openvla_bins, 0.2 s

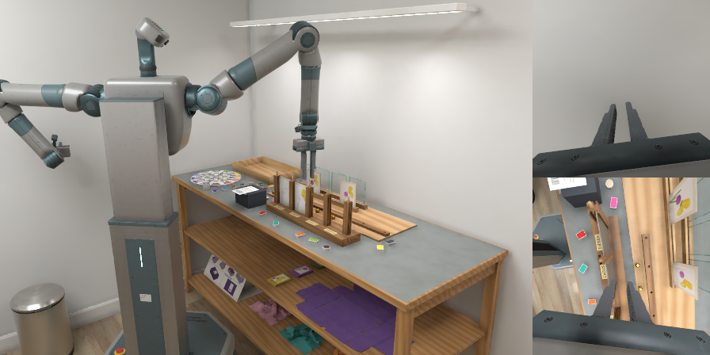R 184 -7 1949, 1 96 29, 94 -11 31, 26. L -1046 -162 2221, -36 -31 88, 93 -12 34, 22. Base. Camera 774, -2 -96 -30

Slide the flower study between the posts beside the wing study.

137 128 132 129 157 137 51 128 128 128 128 128 128 43 128 128 128
